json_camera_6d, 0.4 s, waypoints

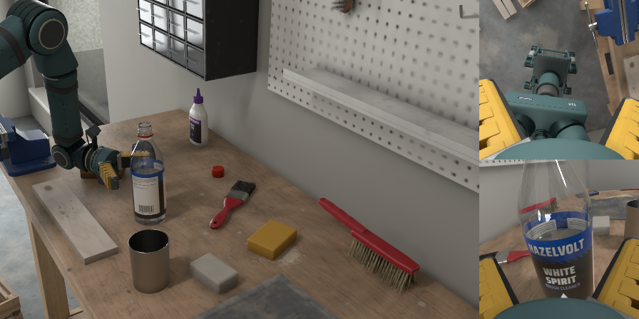R -240 28 1239, 89 24 -39, -46 40 -79, 87. L -812 -323 1215, -2 89 46, 100 -1 6, 87. Camera 714, 2 -89 -46
{"right": {"position": [-0.240, 0.028, 1.239], "rotation": [0.032, -0.885, -0.464, -0.459, 0.400, -0.793], "gripper": 0.087}, "left": {"position": [-0.812, -0.323, 1.215], "rotation": [-0.055, -0.459, 0.887, 0.998, -0.006, 0.059], "gripper": 0.087}}

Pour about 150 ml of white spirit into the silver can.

{"right": {"position": [-0.208, 0.040, 1.226], "rotation": [0.020, -0.886, -0.463, -0.459, 0.403, -0.791], "gripper": 0.087}, "left": {"position": [-0.812, -0.323, 1.215], "rotation": [-0.055, -0.459, 0.887, 0.998, -0.006, 0.058], "gripper": 0.087}}
